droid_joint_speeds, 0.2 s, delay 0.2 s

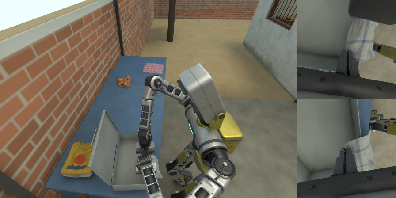R joints 129 -2 -143 110 -41 27 155, 356 2 110, -3 17 -98, -100 3 3, 3. L joints 89 41 -100 118 88 -72 -15, 359 93 110, -4 -17 -98, -100 4 3, 2. Torso joints 397. Base. Camera 366 492 1013, -5 -76 -65, -100 7 -1

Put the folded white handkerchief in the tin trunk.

[-0.40, 0.03, -0.02, -0.45, -0.01, 0.18, -0.29, 1.00, -0.16, -0.21, -0.04, -0.53, 0.10, 0.03, -0.33, 1.00, 0.001, 0.000, 0.000, 0.00]
